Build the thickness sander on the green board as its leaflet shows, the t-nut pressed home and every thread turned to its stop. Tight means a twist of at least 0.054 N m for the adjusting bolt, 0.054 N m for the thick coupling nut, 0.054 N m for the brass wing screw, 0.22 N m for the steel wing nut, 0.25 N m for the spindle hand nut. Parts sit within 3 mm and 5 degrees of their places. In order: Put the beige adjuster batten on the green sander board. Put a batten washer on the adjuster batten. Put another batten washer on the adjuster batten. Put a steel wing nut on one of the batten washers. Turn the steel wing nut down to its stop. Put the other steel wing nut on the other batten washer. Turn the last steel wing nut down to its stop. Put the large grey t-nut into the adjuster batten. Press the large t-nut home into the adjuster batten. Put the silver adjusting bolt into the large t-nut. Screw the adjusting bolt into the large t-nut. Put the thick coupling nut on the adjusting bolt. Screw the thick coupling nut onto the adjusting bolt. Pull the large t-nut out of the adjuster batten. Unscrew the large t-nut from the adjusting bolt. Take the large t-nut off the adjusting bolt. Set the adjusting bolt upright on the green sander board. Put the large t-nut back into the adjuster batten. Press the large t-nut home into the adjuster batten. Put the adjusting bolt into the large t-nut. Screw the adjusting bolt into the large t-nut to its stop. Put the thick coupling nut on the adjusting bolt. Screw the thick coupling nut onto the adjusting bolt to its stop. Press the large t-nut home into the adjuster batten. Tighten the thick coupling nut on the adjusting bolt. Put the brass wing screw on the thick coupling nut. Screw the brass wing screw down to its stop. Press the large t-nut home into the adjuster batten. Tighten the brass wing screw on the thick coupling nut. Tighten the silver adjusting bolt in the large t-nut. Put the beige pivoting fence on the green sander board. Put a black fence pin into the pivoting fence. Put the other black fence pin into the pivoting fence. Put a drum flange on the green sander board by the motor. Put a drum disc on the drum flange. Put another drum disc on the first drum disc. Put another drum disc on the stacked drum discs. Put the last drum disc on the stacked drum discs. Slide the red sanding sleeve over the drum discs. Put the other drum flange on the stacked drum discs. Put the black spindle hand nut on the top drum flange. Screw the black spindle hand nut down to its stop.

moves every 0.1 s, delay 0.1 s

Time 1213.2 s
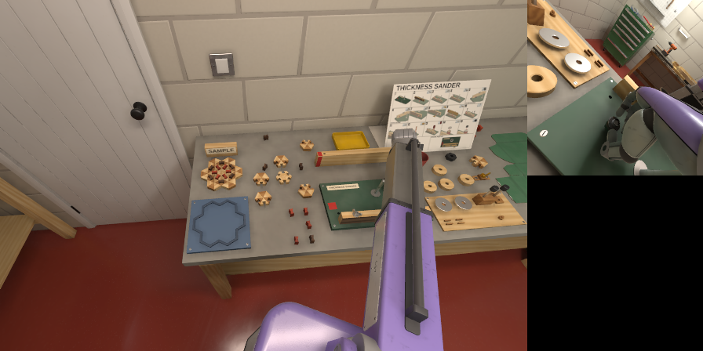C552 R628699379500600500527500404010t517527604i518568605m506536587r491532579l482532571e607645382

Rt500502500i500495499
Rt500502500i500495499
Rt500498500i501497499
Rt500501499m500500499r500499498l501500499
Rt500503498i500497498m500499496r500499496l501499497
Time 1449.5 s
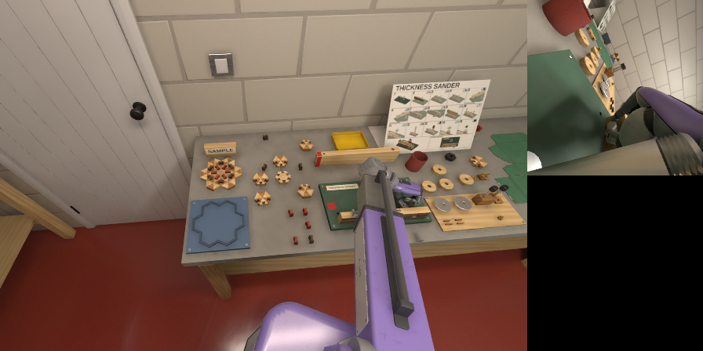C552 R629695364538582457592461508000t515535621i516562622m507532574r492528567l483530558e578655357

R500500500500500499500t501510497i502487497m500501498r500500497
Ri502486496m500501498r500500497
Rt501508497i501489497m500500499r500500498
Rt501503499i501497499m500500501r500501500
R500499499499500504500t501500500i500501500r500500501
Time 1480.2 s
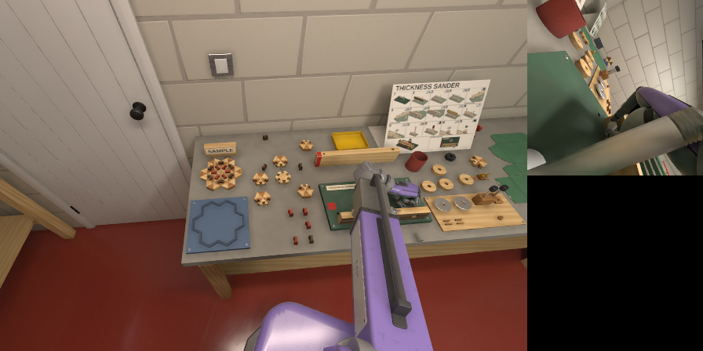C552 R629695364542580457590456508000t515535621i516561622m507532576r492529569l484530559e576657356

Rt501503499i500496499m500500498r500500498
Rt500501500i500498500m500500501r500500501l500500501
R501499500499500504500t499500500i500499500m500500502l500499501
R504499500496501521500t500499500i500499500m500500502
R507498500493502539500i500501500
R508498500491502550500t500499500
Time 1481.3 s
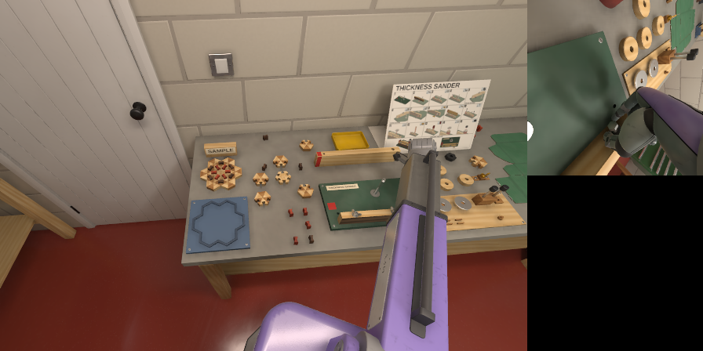C552 R630695364461572442585552507008t514527622i515569623m507532578r492529570l483530561e615639366

Rr500501503l500501502
Rm500501502r500501503l500501503
Rm499501502l500501502
Rm499501502l500501504
Rm500501502
Rm500501502
Rm500502502
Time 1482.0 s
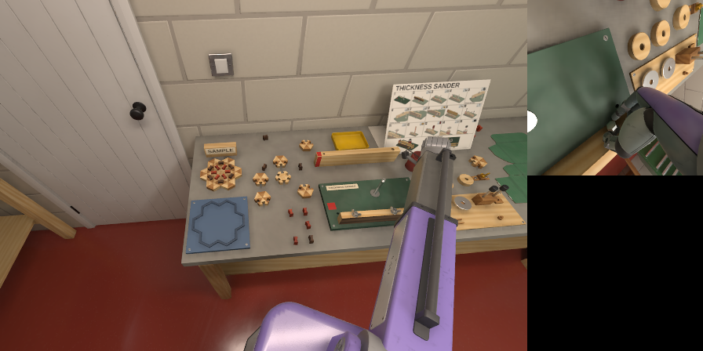C552 R631695364453566442578562506010t515527622i515569623m506534585r491531578l482532570e621639367

hold
hold
R500500499499500508500t500503500
R501501499499501514500t500504500i500497500
R502501500499501512500i500493499
Rt500504500i500496500
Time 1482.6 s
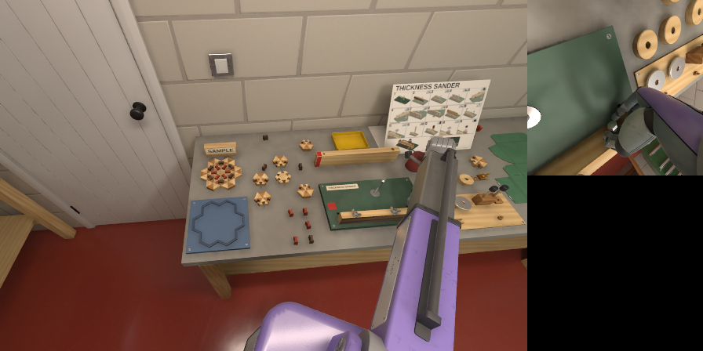C552 R631695364445560442571570505007t515530622i515567623m506536587r491531578l482532570e625640368

R500499499500500500500i500499500
R499499498501500495500t500503500
R497497498502500477500i500498499
R494496498504500456500t500502499
R491496498508500443500t500507498i501493499m500499497r500500497l500500499
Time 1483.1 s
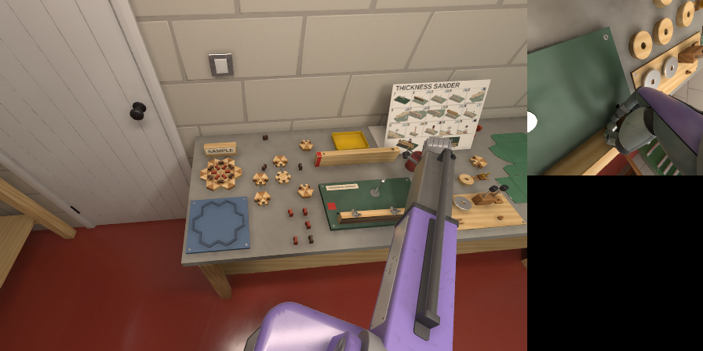C552 R631695364456569442582557506002t515532622i516563622m506536587r491531578l482532570e622639367

R490497497511500440500t501512496i501489498m500498496r500499496l501499496
R490499497512499440500t502513496i502488498m500498496r500499496
R491501498511498443500t502513496i502487497m500498496r500499496l502500496
R493501499507498462500t501513496m500498496r500499496l502500496
Rt500510497i501491498m500499496r500499496l501500496
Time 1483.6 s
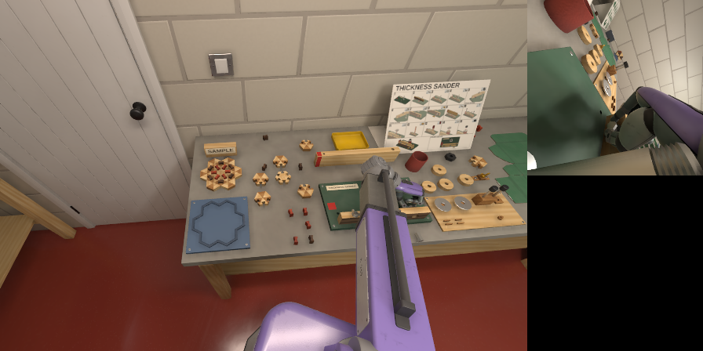C552 R630695363537582456592463507000t515534622i516561622m506534581r492530574l483531565e581652357

Rt500507498i501493499m501499496r500499496l500499496
Rt501505498i501495499m501499496r500499496
Rt501504499i501497500m500500497r500500496l500500499
Rt500502500i500498500m499500500r500500499l500500501
Rt499500500i500499500m500501502r500500502
R502499500498500511500t500499500i500499500m500500502
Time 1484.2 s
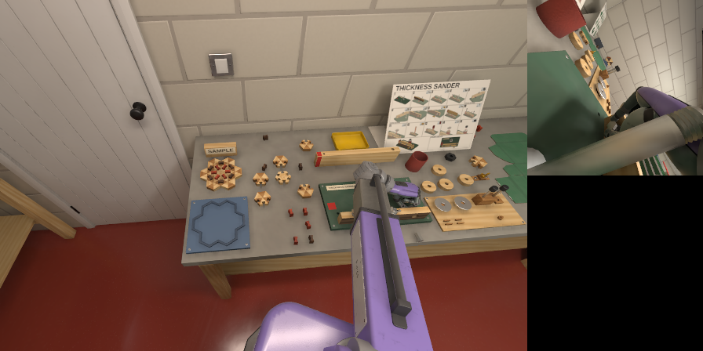C552 R629695364542580457590457507000t515534622i516563622m507533576r492529569l483531560e576657357

R505498500495501530500i500499500
R508498500492502546500t500498500i500499500
R509498501490501552500i500501500
R508499501491500553500t500495500i499504501m500500501
R508501501492499553500t500494500i499506501m500501503r500501503l500501505
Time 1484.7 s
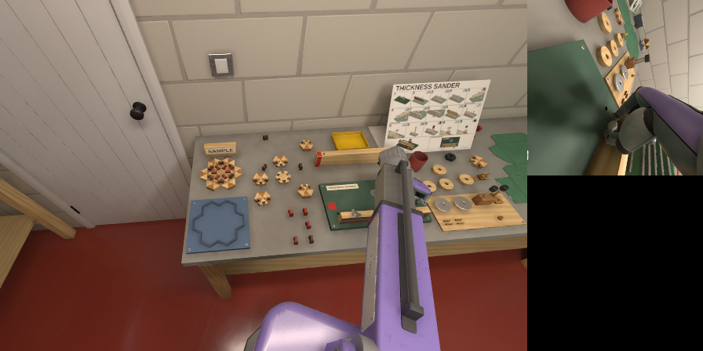C552 R630695363496585448599509507001t515532622i516564623m507533578r492529571l483530561e595643361

R507500501495499543500i499504500m500503505r500502505
R504499500498499523500i500502500m500503506
Rm500501503r500501503l499500502
Rm500501503r499501502l499501505
R500500499500501500500m500501502
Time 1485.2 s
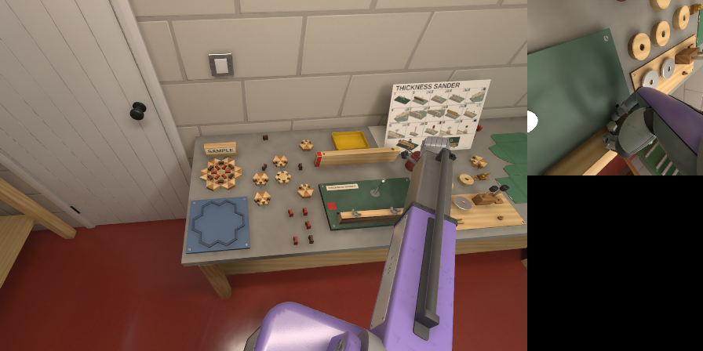C552 R631695364453566442579561507011t515526622i515569623m507535584r492531576l483531566e621639367

R500500499500501501500t500502500m500501502r500500501
R501500499499500508500t500505500i500496500
R502500499499500514500t500505500
R502501500499500511500t500505500i500496500
R501500499t500504500i500496500
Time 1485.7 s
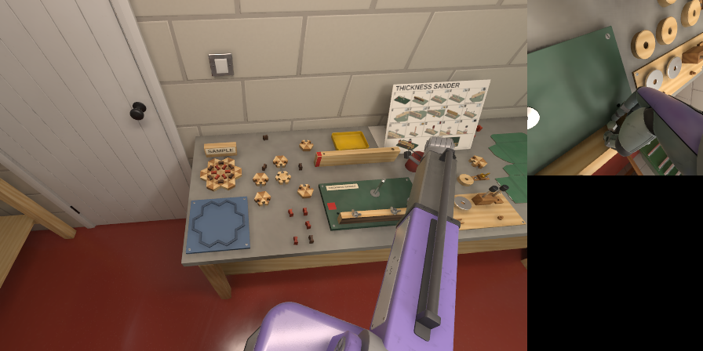C552 R631695364447561441572569506006t515530622i515566623m507536586r492531578l482532570e626640367

Rt500502500i500498500
R500499499500500496500t501506498i501493499m500499499r500500498l501500499
R497498499502500477500t501511496i502488497m500498496r500499496l501499496
R494496498505500456500t501513495i502487497l502499496
R490495497508501443500t502515495m500498496r500499496l502499496
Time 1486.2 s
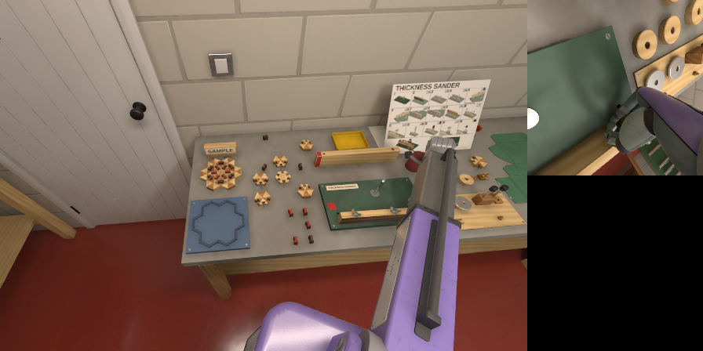C552 R631695364451565442577563505000t515533622i516561622m507535585r492531577l482532568e622640367

R490497497511501440500i502488497m500498496r500499496l502500496
R490500497512499440500t502512496i502489497m500499496r500499496l501499496
R491501498511497444500t501509497i501492498m500499496r500499496l501499496
R493501499507498463500t501506498i500495499m500499496r500499496l500500497
R497501500503499483500t501507498i501493498m500499496r500499496
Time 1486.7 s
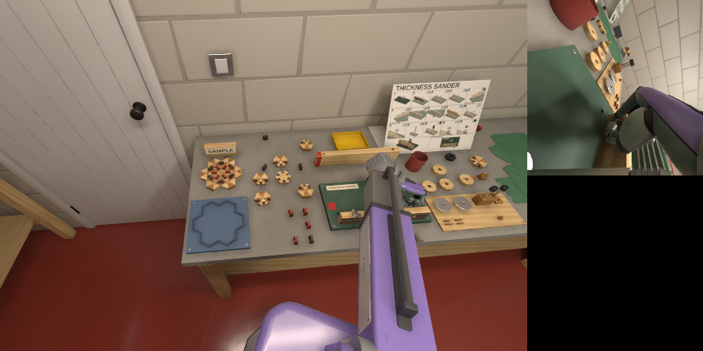C552 R630695363530584455595470508000t515535621i516562622m507533578r492529571l484530561e581652357

Rt502511497i502487497m500500496r500500496
Rt502512496i502486497m500500497r500500496l500501499
Rm500500497l500500499
Rt501506498i501493499m500500499r500500499
R500499499500500501500t500499500i500501500m500500502r500500502l500500501
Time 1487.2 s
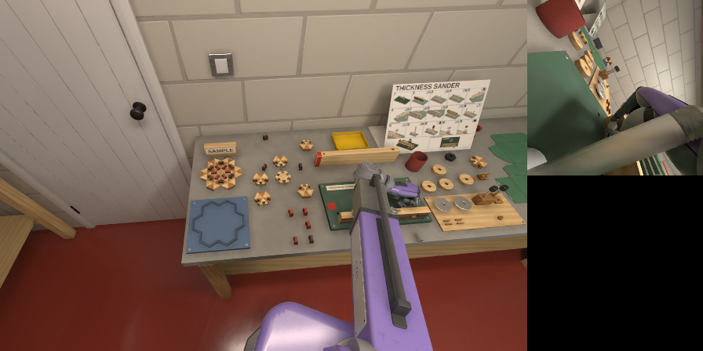C552 R629695364543580457589456507000t515535622i516562622m507532573r492529567l483531558e576658357

R502499499498500512500m500500502r500500502
R505498499495501531500t500499500i500501500r500500501
R508498500492502545500t500499500i500501500
R509498501490501551500t500498500
R508500502490500553500t500494500i500505500m500500501l500500501
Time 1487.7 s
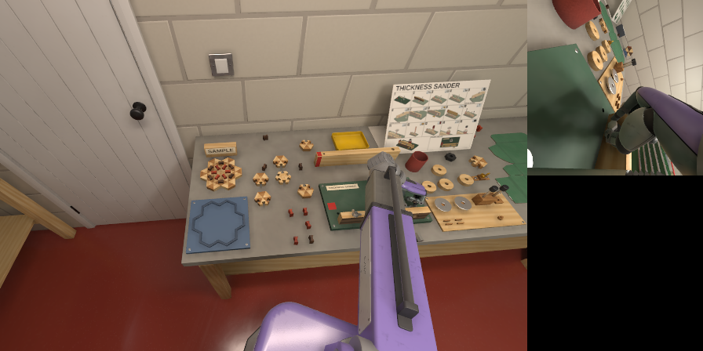C552 R630695363512587452599490508000t515533622i516565623m507532574r492529568l483531559e588647359

R508500501492499554500t500491500i500507500m500500505r500500503l500500506
R507500501495499543500m500500506r499501506l499501505
R504499500498500523500t500497500i499502500m500500506r499502506l499501508
R500499499m500501503r499502505
R500499498500500501500m500501503r500501503l500500504
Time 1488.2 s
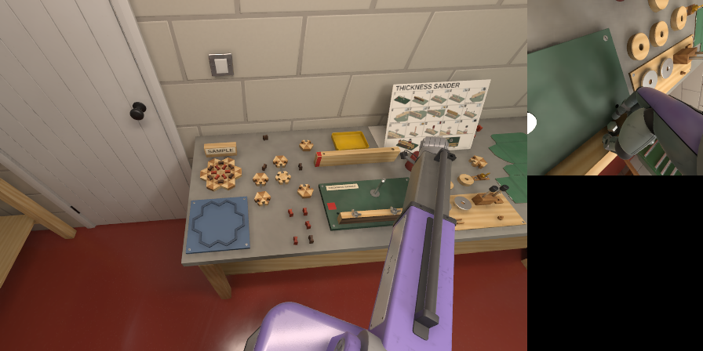C552 R631695364453567442579561506012t515524622i515571623m507532580r491530574l482532565e620639367

Ri500499500m500501503r500501502l500501504
Rm499501503l500501502
R500499499500501501500t500502500i500497500m499503504l500501502
R501500499499501508500t500505500i500494499
R502501499499500514500
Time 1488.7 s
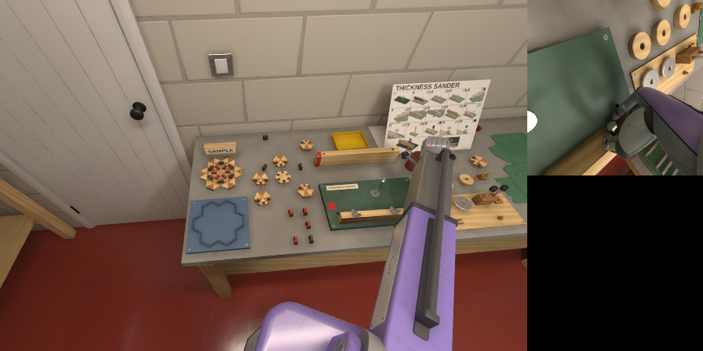C552 R631695364452566442578562506012t515525622i515570623m506534585r491531578l482532570e621639367

R502501500499500511500t500504500i500496500
R501499499500500504500t500504500i500500501
Rt500504500
R499499499501500496500i500498500
R496498499502500477500t500502499i500497499
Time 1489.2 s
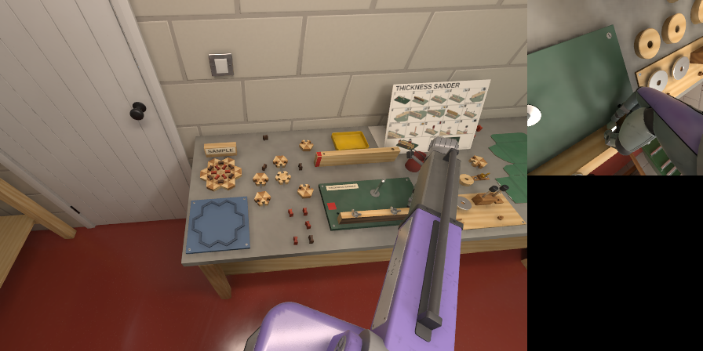C552 R631695364444559441570572505004t515532622i515565623m506536587r491531578l482532570e628640368

R493496498504500456500t501507498i501492499m500499497r500499497l501499499
R491496497508501443500t502512496i502489498m501498496r500499496l502499496
R490497497511501439500t502512496i502488497m501498496r500499496
R490499497512499439500t501513496i502486497m500498496r500499496l502500496
R490501498511497443500t501512496i501488497m500498496r500499496l501499496
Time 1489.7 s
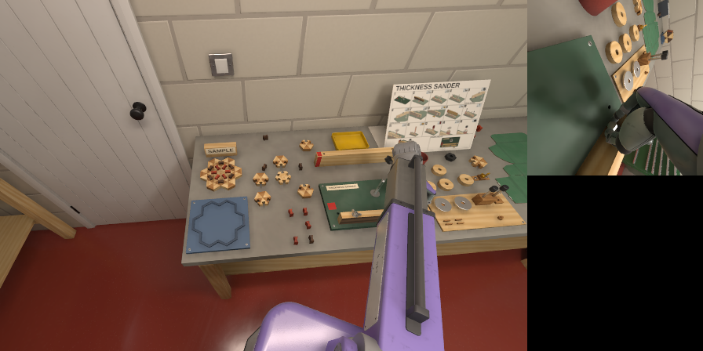C552 R630695363495586448599510507000t515534621i516561622m507535583r491531575l483531567e596642361

R493501499507497462500i502487496m500499496r500499496l501499496
Rt501509497i502490498m500499496r500499496l501499496
R500500500t500506498i501492498m500499496r500499496l501500496
Rt501508497i501489497m500499496r500499496
Rt501509497m500499496r500499496
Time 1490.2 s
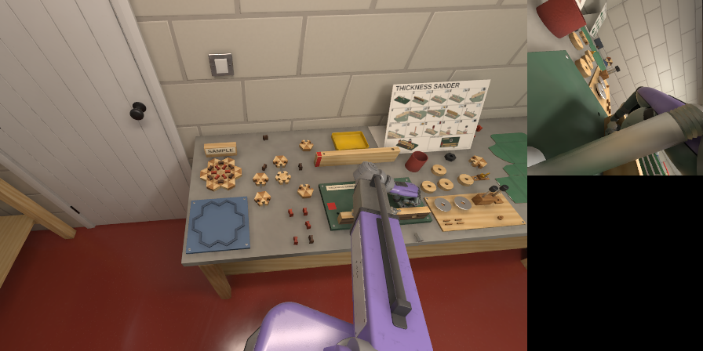C552 R630695364542580457590456508000t515535621i516562622m507532577r492529569l484530560e576658356

Rt501505499i501494499m500500499r500500499
Rt501500500i501500500m500500502r500501502l500500502
R502499499498501511500t500499500l500500502
R505498499495502530500i500501500
R508498500492502546500t500499500
R508498501490501552500t500498500i499501500
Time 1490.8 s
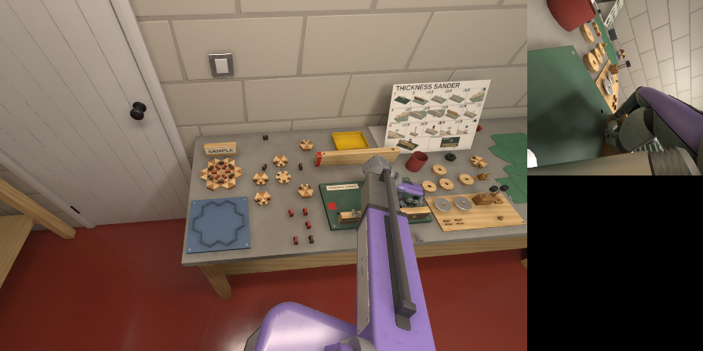C552 R630695363520586453598481508000t515533622i516564623m507532577r492529570l483530560e582652358

R508499502491499553500t500495500i499504500m500501501
R508500501492499553500t500493500i499505500m500502505r500501503l499501504
R507500501495499543500m500502506l499501505
R505500500498500524500t500497500i500501500m500502506r499502504
R501499499r500501503
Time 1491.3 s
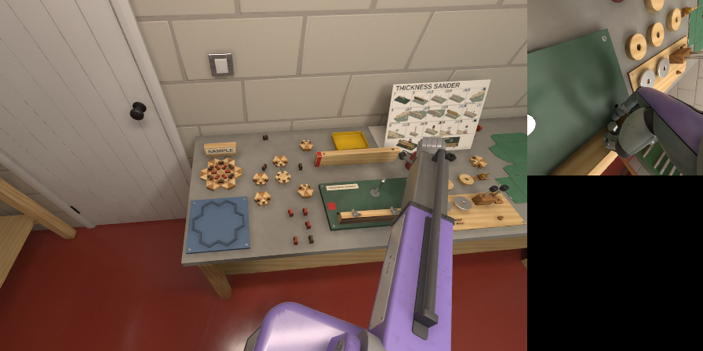C552 R631695364454567442580560507010t515526622i515569623m507534582r492530573l482531564e618639366

Rm500501503r500501503l500501502
Rm500501503r500500503l500501506
R500499499499500501500t500502500i500499500m499501502r500500503
R501500499499500507500t500505500i500496499
R502501499499500513500i500495499
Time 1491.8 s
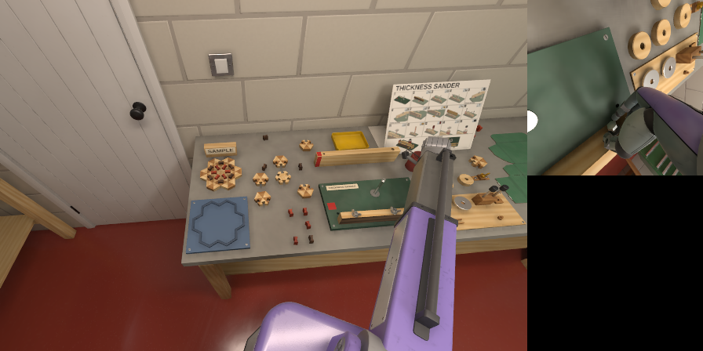C552 R631695364452565442578563506010t515527622i515568623m506536586r492531578l482532570e621639367

R502501499499500511500t500504500
Rt500504500i500501500
hold
R499499499501500496500
R497497499502500477500i500499500
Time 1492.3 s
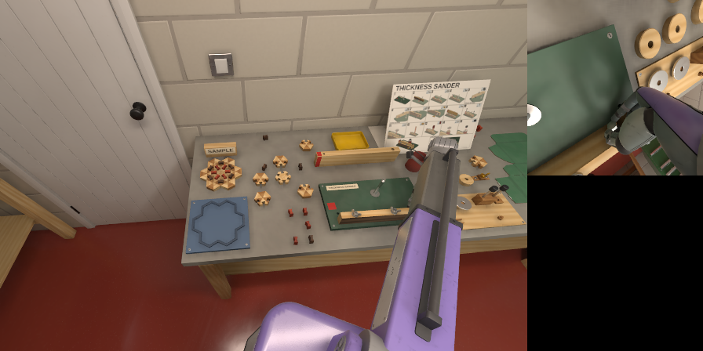C552 R631695364444559441570571505002t515533622i516565622m506536587r492531579l482532570e627640368

R494496498504501456500t500499500i500498500
R491496497508501443500t501505498i500502500m500500499r500500498l500500499
R490498497511500440500t502510497i501497500m501499496r500499496l501500497
R490499497512499439500t502514495i501493498m501498496l501499496
R491501499511498443500m501498496r500499496l502499496
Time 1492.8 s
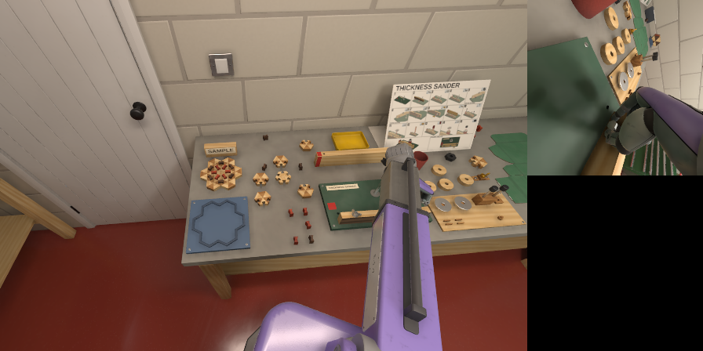C552 R630695363504586450600500507001t515534621i516565622m506535584r492531576l482532568e596643361

R494501500507497462500t501513496i501491498m500498496r500499496l501499496
R498500501503498483500m500498496r500499496l501500496
Rm500499496r500499496l501500496
Rm500499496r500499496l501500496
Rm500499496r500499496l501500496
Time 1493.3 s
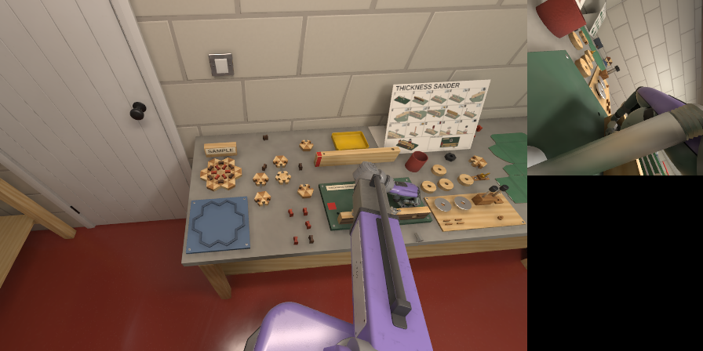C552 R629695363543580457590456507000t514536621i516564622m507533578r492529570l484531561e576658356

Rt501506498i501496499m500499499r500500499l500500499
Rt500499500i500499500m500500502r500501502l500500502
R502499500498500511500i500501500
R505498500495501531500m500501502l500500502
R508498500492502546500t500499500i500501500
R509498501490501552500i500501500l500500501
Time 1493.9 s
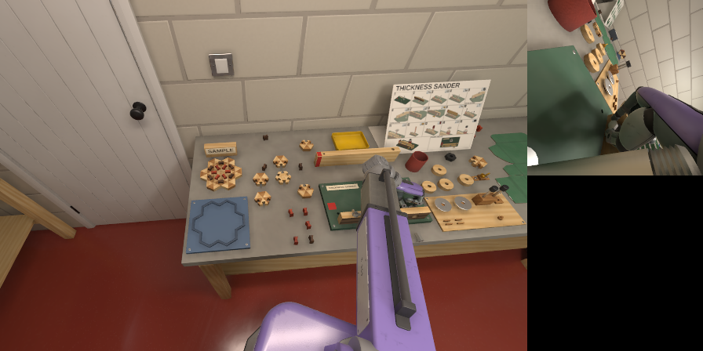C552 R630695363520586453598481508000t514534622i516565622m507533579r492530571l484531561e582652358

R509499501491500553500t500494500i500505500l500500501
R508500501492499553500t501489500i500507500m500501503r500501503l499501504
R507500501495499543500t501489500i500507501l499501505
R504499500498500524500t500494500i499504500m500501503r499500504
R501499499t500499500i499501500m499501503r499501503
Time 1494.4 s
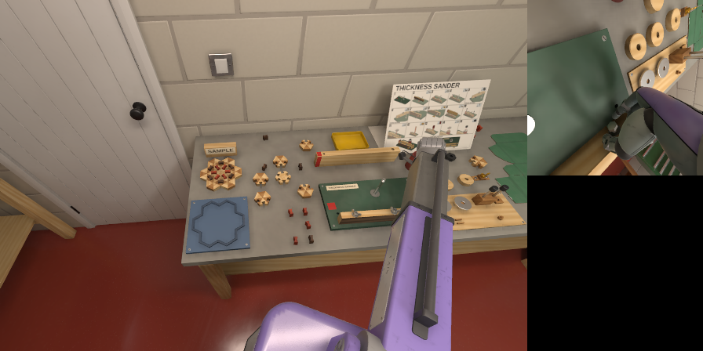C552 R631695364455568442580559506015t515523622i516572623m507534581r492531574l482532565e617639366

R500499499500500501500m499501503r499501503l500501502
Rm500501503r500501502l500501502
R500499499i500499500m500501503l500500504
R500500499500500501500t500501500i500499500m500502502l500500503
R501500499499500508500t500505500i500496500
R502501499499500514500t500508500i500494500
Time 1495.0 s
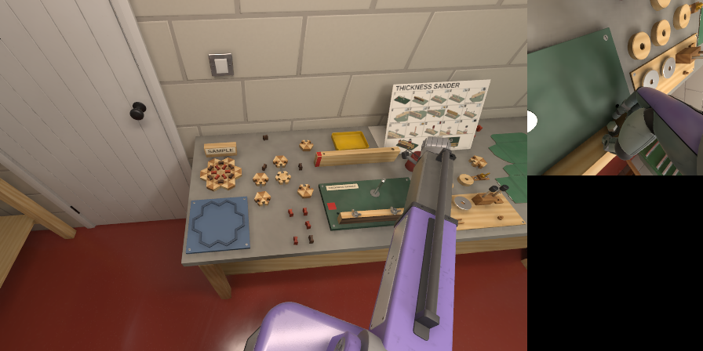C552 R631695364452566442578562506015t515524622i515572623m506536586r491532578l482532570e621639367

R502500499499501511500t500509500i501491499
Rt500503500i500496499
R499499499t500503500i500497500
Rt500502500i500502500
hold
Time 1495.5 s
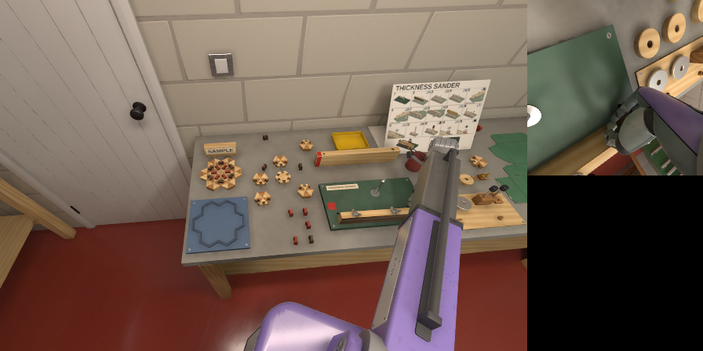C552 R631695364444559441570572505003t515532622i515565622m506537587r491532578l482532570e628640368

R500499499501500496500i500498500
R497498498502500477500i500498500
R494496498504500456500t501506498i501494499m500499499r500499498l500500499
R490496498508500443500t501512496i501490498m500498496r500499496l501499497
R490497498511500440500t502514495i502488497l502499496
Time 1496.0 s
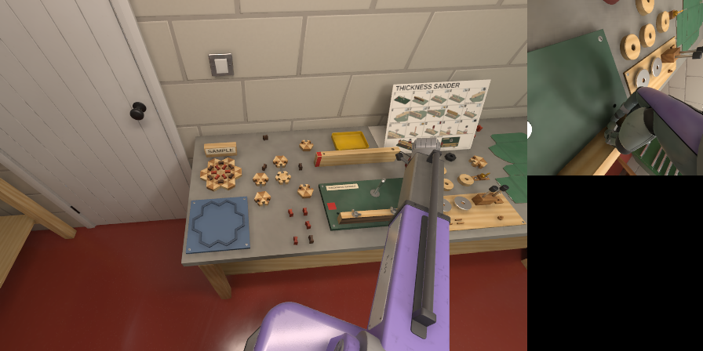C552 R631695364470577444592540506001t515533622i516563622m506536586r491531578l482532569e614639366

R490499497512499440500m500498496r500499496l502499496
R491501498511498443500t501513496i502487497m500498496r500499496l501499496
R493501499507498462500m500499496r500499496l501499496
R497500500503498484500m500499496r500499496l501499496
Rt501511496i501488497m501499496r500499496l501500497
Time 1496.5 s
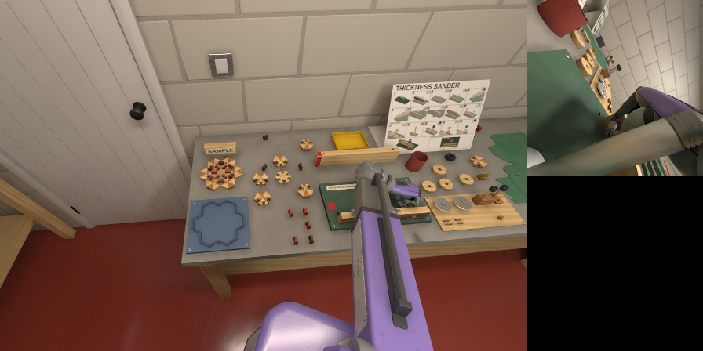C552 R629695363541580457590457507000t515535622i516562622m506533579r492530572l484530562e577656356

Rt501508497i501492498m501499496r500499496l501500497
Rt501506498i501495499m500499496r500499496
Rt500503499i500497499m500500499r500500499l500501500
Rt500499500i500499500m499501502r500501502l500500502
R502499500498501511500i500499500l500500502
R505498500495502530500t500499500i500499500m500500502
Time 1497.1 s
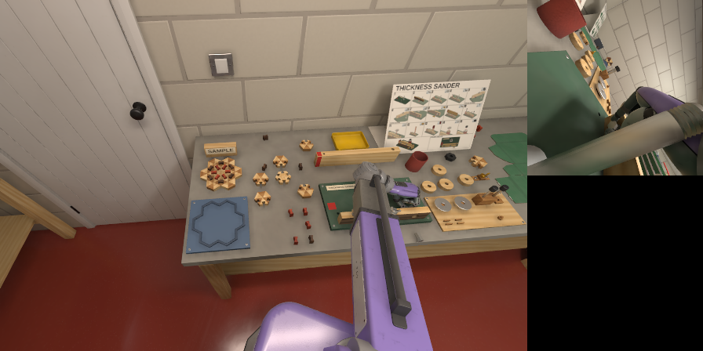C552 R629695363543580458590456508000t515534622i515564622m507533575r492529569l484530559e576658356

R508498500492502546500t500499500i500499500
R509498501490501552500t500498500i500501500
R509499501490499553500t500495500i499504500m500500501l500500501
R508500501492499554500t500493500i499506500m500501503r500501503l500500503
R507500500495499543500i500504500m500501505l499502505
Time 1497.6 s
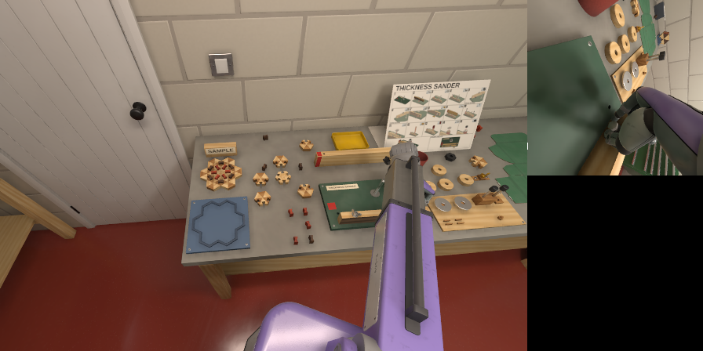C552 R630695363482582445596526507003t515531622i515566623m507533578r492530571l484530560e603641363

R504500500498500523500i500501500m500501505r500501503l499501507
Rm500501504r499501503l499501505
Rm500501503r499501503l500500504
Rm499501503l500501502
Rm499501502r500500502l500501502
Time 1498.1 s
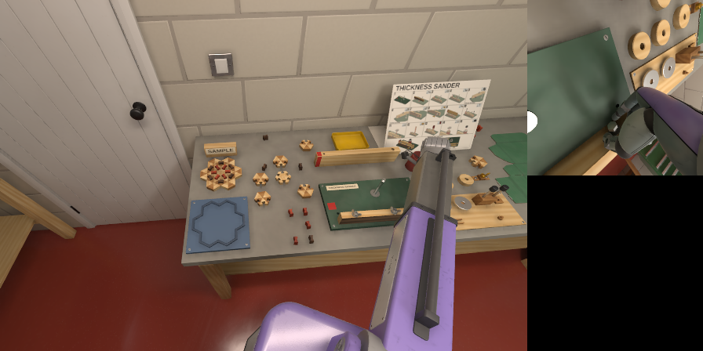C552 R631695364453566442579561506010t515526622i515569623m507535585r491531577l482531568e621639367

R500499499m500501502r500500501l500501502
R501499499500500504500t500503500i500497500m500501501l500501502
R502500499499500512500t500505500i500495499
R502501499499500514500
Rt500504500i500497500
Rt500504500i500501500
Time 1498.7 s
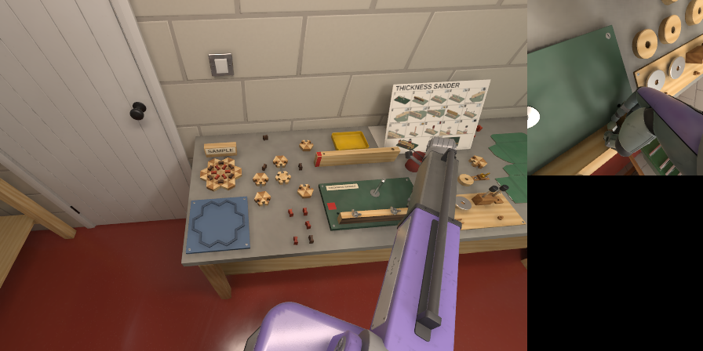C552 R631695364445560441571570505005t515530622i515564622m506536587r491532579l482532570e627640368

hold
R498498499501500487500i500498500
R495497499503500465500i500498500
R492496498506501448500t501507498i501493499m500499498r500499497l501500499
R490496497510501441500t502512496i502490498m500498496r500499496l501499496
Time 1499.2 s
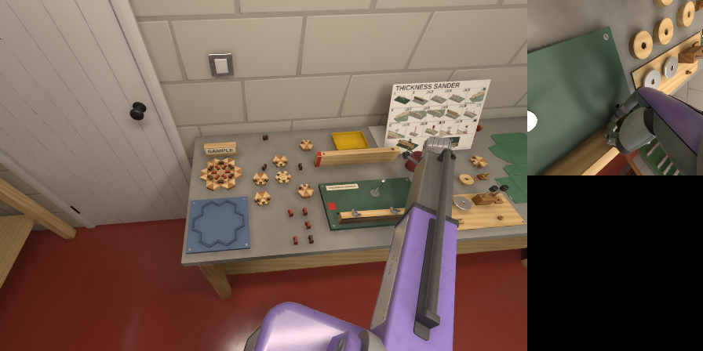C552 R631695364456569442582557506002t514532622i516564622m506536587r491532579l482532570e618639366

R490498497511500440500t502513495i502488497m500498496l502499496
R490500497511498440500t502514496i502487497m500498496r500499496l502499496
R492501499509497451500t501512496i501488497m501498496r500499496l502500496
R495501500505498474500t501513496i502487497m501499496r500499496l501499496
R499500500502499491500t500510497i501490498m500499496r500499496l501499496
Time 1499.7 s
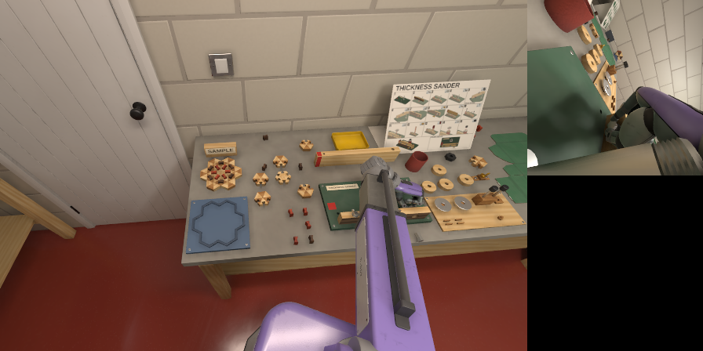C552 R630695363536582456593463507000t515535622i516562622m506533581r491530574l484531564e579655357

Rt501507498i501493499m500499496r500499496l500499496
Rt501506498i501495499m500499496r500499496l500500498
Rt500504499i500497500m500500498
Rt500501500i500499500m500500501r500500501l500500501
R500499500499500504500t500499500i500499500m500501503r500501502
R503499499496501521500i500499500
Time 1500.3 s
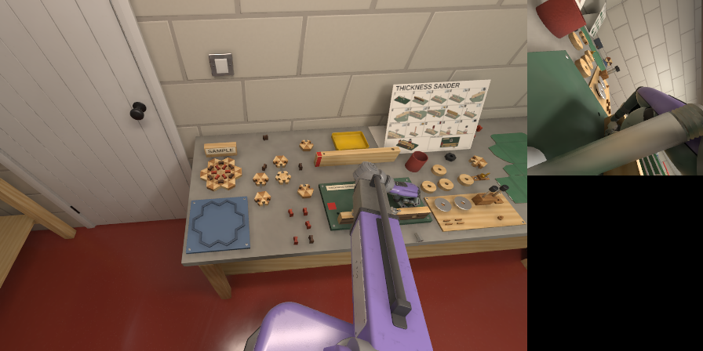C552 R630695363543580457590456508000t515534622i516563622m507532576r492529569l483530559e576658356

R507498500493502539500t500499500i501500500m500500501
R509498500491501550500t500499500i500501500
R508499501491500552500t500497500i500502500
R508500501491500554500t500493500i499506501m500501503r500500502l500500503
R508500501493500551500i499505500m500502506r500501503l500500504
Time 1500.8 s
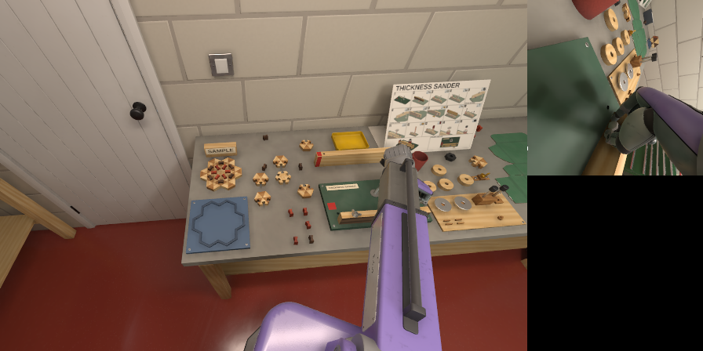C552 R630695363490584447598517508001t514532622i516565623m507532578r492530571l484530560e598642362

R506499501496500533500i499502500m500501503r500501503l499501507
R503499499499500515500m500501503r500501503
R500499498500500503500t501500500m499501503r500501503
Rl500501503
Rm500501502r500500502
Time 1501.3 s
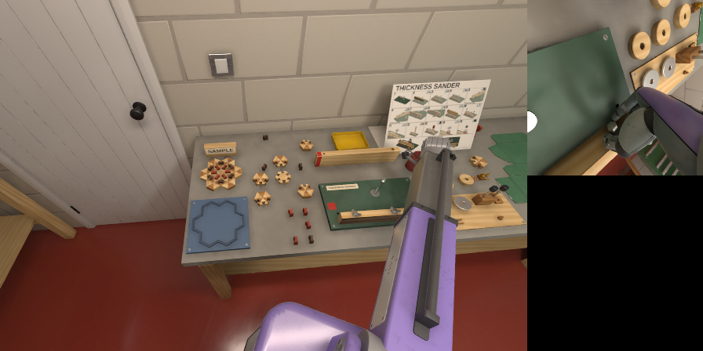C552 R631695364452566442578562506010t515526622i515569623m507534584r492531576l482531567e621639367

Rm500502502l500501502
Rl500501502
Rl500501502
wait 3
R501500499500500508500t500504500i501497500
R502500499499500514500t500506500i501495500
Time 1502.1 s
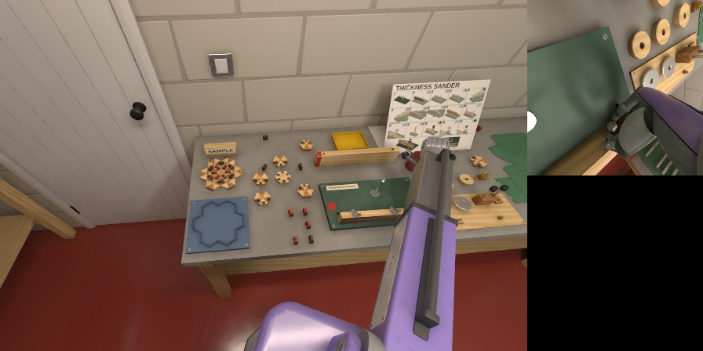C552 R631695363452566442578562506011t515527622i515569623m506536587r492531579l482532570e621639367

R502500500499500512500
Rt500504500i500496500
Rt500504499i500496500m500500499r500500499
R499499499501500496500t501508497i501492498m500499497r500499497l500500498
R497498498502500477500t501513495i502487497m500498496r500499496l501499496
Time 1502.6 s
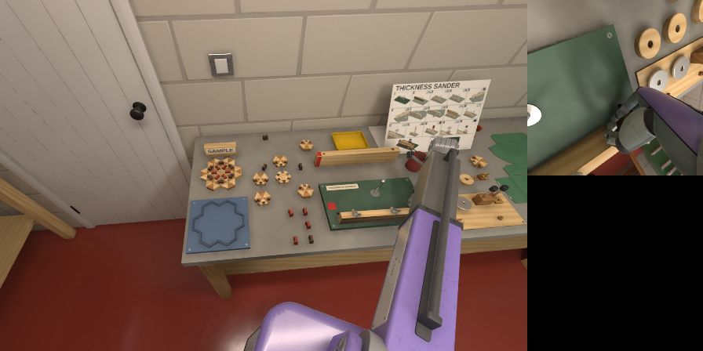C552 R631695364444559441570572505001t515533622i516563622m506536586r492531578l482532570e628640368

R494496498504500455500i502487497m500498496r500499496
R491496498508501443500t501513495m500498496r500499496l502499496
R490497497511500440500m500498496r500499496l501500496
R490499497512499440500t501509497i501492498m501499496r500499496l501500496
R490501498511498443500t501507498i500495499m501499496r500499496l501499496
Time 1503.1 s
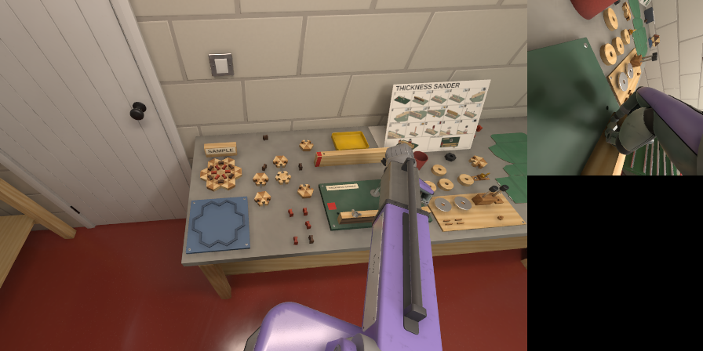C552 R630695363504587450600499508000t515534621i516561622m506533580r492530573l483531563e595643361

R493501499508498462500t501505499i501496499m500499496r500499496l501500496
R497501499503498483500m500499496r500499496l500500498
R500500499t501507498i501490498m500500496r500500496
Rt501509497i501490498m500500497l500500499
Rt501508498m500500497r500500497
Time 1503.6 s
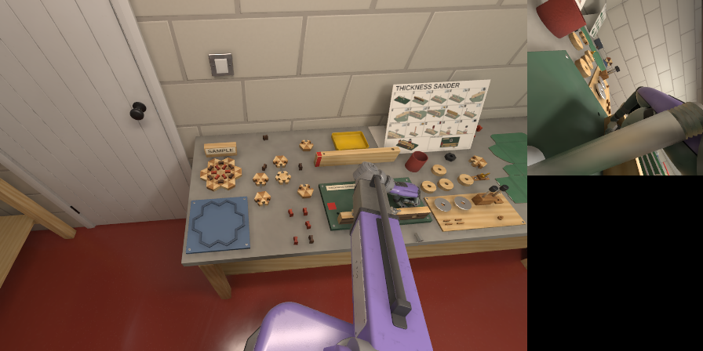C552 R630695363543580457590456508000t515535621i516562622m507533574r492529568l483531559e576658356

Rt501504499i501495499m500500499r500500499
Rt501500500i500501500m500500502r500500501l500500501
R502499499499501511500t500499500m500500502
R505498499495501531500
R508498500492501546500t500498500i500499500
R509498501490501552500i500501500
